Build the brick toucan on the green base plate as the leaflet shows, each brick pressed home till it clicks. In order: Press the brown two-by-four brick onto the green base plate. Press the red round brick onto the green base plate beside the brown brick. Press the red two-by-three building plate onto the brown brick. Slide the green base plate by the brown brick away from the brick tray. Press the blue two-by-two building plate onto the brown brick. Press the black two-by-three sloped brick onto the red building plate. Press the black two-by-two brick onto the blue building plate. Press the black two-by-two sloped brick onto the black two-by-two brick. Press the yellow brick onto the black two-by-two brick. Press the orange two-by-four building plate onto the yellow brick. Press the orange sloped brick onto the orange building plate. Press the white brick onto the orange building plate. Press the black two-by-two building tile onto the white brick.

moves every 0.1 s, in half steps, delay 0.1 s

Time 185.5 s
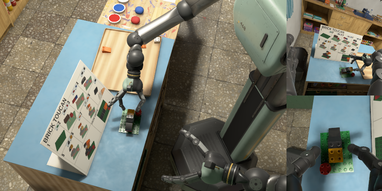C558 R495818432492575435401500512046t500467645i523599633m500531647r477600631e558755526 L534725337412525540534473590126t500576645i523426647m500426647r477426647e655747332

Ri500504496
Rr500501499
Rt500494503i500504496m500506502
Rt500480505m500520504
Rt500466503i500503498m500534502
Rt500467499i500502498m500536498
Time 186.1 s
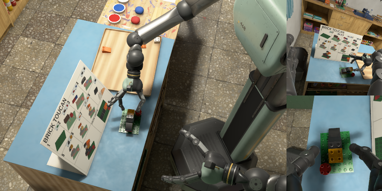C558 R495818432492575435401500512058t500462647i523599633m500538649r477602629e558755526 L534725337412525540534473590126t500576645i523426647m500426647r477426647e655747332

Rt500473496i500504496m500525496
Rt500483496
Rt500490497
Rt500496498i500501499
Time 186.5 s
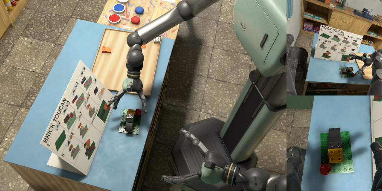C558 R495818432492575435401500512126t500428646i523602630m500572647r477603629e558755526 L534725337412525540534473590126t500576645i523426647m500426647r477426647e655747332

R500500504t500501499m500499500
R506500517498500499500t500505500m500495500
R512502535496500500500t500508500m500492500
R520506555495498502500t500510500m500490500
